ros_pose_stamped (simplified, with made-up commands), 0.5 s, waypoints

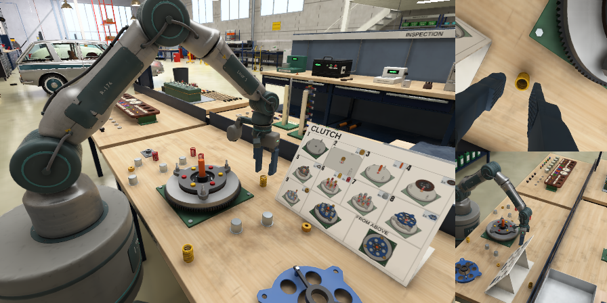R 620 107 69, 0 0 -100, -56 83 0, 40. Base. Camera 273 -587 494, 28 86 -42, 95 -31 -1
pose: {position: {x: 0.6202, y: 0.1067, z: 0.0687}, orientation: {x: 0.294, y: -0.956, z: 0.000, w: 0.001}}
gripper: {position: 0.0396}
base: {forward: 0.0000, left: 0.0000, turn_left: 0.000}

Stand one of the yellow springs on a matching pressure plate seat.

pose: {position: {x: 0.6220, y: 0.1053, z: 0.0261}, orientation: {x: 0.291, y: -0.957, z: 0.000, w: 0.001}}
base: {forward: 0.0002, left: 0.0002, turn_left: 0.000}
